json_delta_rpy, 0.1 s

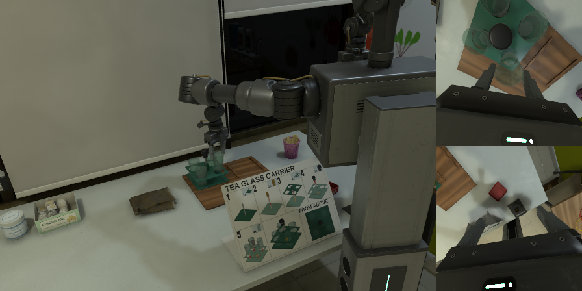R 380 -71 491, 0 0 -100, 0 -100 0, 110. L 522 469 156, 0 0 -100, 65 -76 0, 57. Base. Camera -916 509 913, 90 -3 -44, -7 -100 -7

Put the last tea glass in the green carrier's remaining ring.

{"left": {"position": {"x": 0.4, "y": 0.0, "z": -5.9}, "grip": 0.46}}
